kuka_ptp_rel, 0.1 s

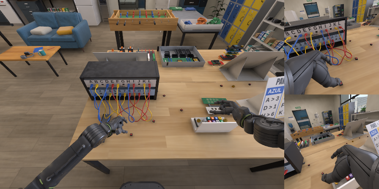R joints 24 102 -59 131 -12 -28 167, 442 -346 253, 49 59 -64, 76 -65 0, 35, tips 13 6 105, 13 72 105, 5 36 62, -8 34 55, -18 33 50. L joints -2 36 -32 127 16 -58 63, 406 86 121, 4 -52 -85, -100 -9 0, 28, tips 12 -11 104, 12 -68 105, 6 -37 62, -8 -34 56, -18 -33 50. Torso joints 873. Base. Head 0 48. Camera 131 -2 691, 67 0 -75, 0 -100 0

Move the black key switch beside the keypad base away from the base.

R: GRIP(35.4)
L: PTP_REL {A1 -0.57, A2 1.61, A3 2.67, A4 2.45, A5 2.37, A6 -0.75, A7 1.45}
L: GRIP(34.7)
